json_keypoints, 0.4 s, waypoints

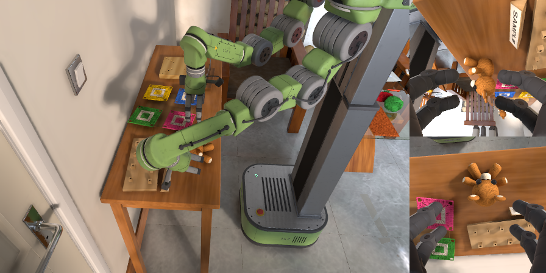R 489 183 996, 1 0 -100, 5 100 0, 90, tips 19 -53 147, 18 53 147, -18 53 147, -18 -53 146. L 512 379 937, -18 -58 -80, 96 -27 -2, 43, tips 18 30 131, 18 -29 130, -18 -30 130, -18 30 130. Base. Camera 430 984 1643, 2 -72 -70, -100 -5 2
{"right": {"points": [488.4, 182.9, 1115.5, 486.7, 128.2, 995.4, 492.1, 237.9, 995.7], "thumb": [18.7, -52.8, 146.7], "index": [18.4, 53.1, 146.8], "middle": [-18.4, 52.6, 146.6], "ring": [-18.4, -53.0, 146.4]}, "left": {"points": [534.0, 448.5, 1032.4, 542.9, 370.4, 936.4, 482.1, 387.6, 937.6], "thumb": [18.4, 29.9, 130.7], "index": [18.4, -29.3, 130.1], "middle": [-18.4, -30.0, 130.4], "ring": [-18.4, 30.0, 130.2]}, "base": [0.0, 0.0, 0.000]}

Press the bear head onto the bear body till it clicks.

{"right": {"points": [488.4, 176.7, 1127.5, 486.1, 121.2, 1007.6, 491.4, 231.5, 1007.3], "thumb": [18.7, -53.1, 146.7], "index": [18.4, 53.4, 146.8], "middle": [-18.4, 53.0, 146.6], "ring": [-18.4, -53.3, 146.4]}, "left": {"points": [533.2, 450.8, 1036.8, 541.9, 372.6, 940.8, 480.6, 390.1, 942.1], "index": [18.4, -29.6, 130.2], "middle": [-18.4, -29.6, 130.4], "ring": [-18.4, 29.5, 130.3]}, "base": [0.1, -0.1, 0.000]}
